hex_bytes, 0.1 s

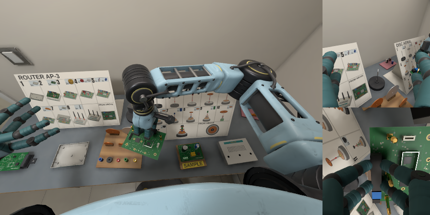R -48 400 188, 0 100 0, -33 0 -94, 9, tips 19 -13 129, 19 13 129, -19 13 130, -19 -12 130. L -339 277 167, 59 7 80, 80 -7 -59, 112, tips 19 66 131, 19 -66 131, -19 -66 131, -19 66 131. Base. Camera 1457, 0 81 58, 100 0 0

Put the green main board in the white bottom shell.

8068047FE800800800FFF8008008008008008008008008008008008008028077FE8008008000008008008008008008008008008008008008007FD8598CA
